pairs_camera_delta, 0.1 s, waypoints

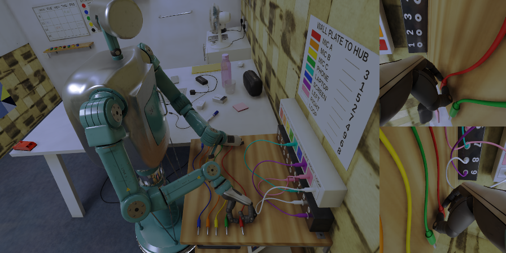R 188 353 783, 5 100 -8, 99 -6 -14, 8, tips 18 30 106, 18 63 108, 6 43 74. L 220 87 1121, 15 17 97, -99 6 14, 7, tips 17 -31 107, 18 -62 107, 7 -43 74. Base. Camera 778, -15 -78 -60

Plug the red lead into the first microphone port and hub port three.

R: position x=+0 y=+0 z=+0 rotation rx=-0.1 ry=-0.2 rz=+0.3 grip=+1 thumb thumb_x=-1 thumb_y=+0 thumb_z=+0 index index_x=+0 index_y=+0 index_z=+0 middle middle_x=+0 middle_y=+0 middle_z=+0 | L: position x=+0 y=+1 z=+1 rotation rx=+0.2 ry=-0.3 rz=+0.4 grip=+1 thumb thumb_x=+0 thumb_y=+1 thumb_z=+0 index index_x=+0 index_y=-1 index_z=+1 middle middle_x=+0 middle_y=+0 middle_z=+0 | base forward=+0 left=+0 turn_left=+0.0
